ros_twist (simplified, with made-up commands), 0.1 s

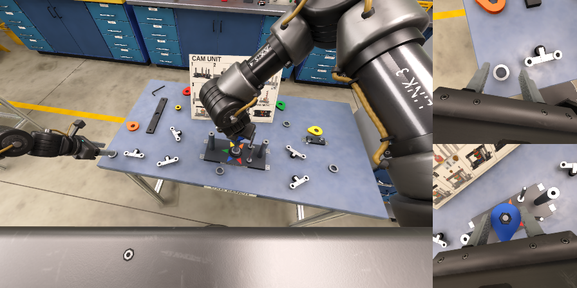R 497 -86 1021, 45 -23 -86, -45 -89 0, 55. L 488 472 908, 43 -29 -86, -57 -82 -1, 56. Base. Head 0 57. Camera 120 0 1523, 54 0 -84, 0 -100 0

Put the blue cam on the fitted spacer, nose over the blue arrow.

right_twist: {linear: {x: -0.002, y: 0.005, z: -0.129}, angular: {x: 0.00, y: 0.00, z: 0.00}}
right_gripper: {position: 0.043}
left_twist: {linear: {x: 0.000, y: 0.000, z: 0.000}, angular: {x: 0.00, y: 0.00, z: 0.00}}
left_gripper: {position: 0.056}
cmd_vel: {linear: {x: 0.000, y: 0.000}, angular: {z: 0.00}}
head: {pan: 0.00, tilt: 0.00}
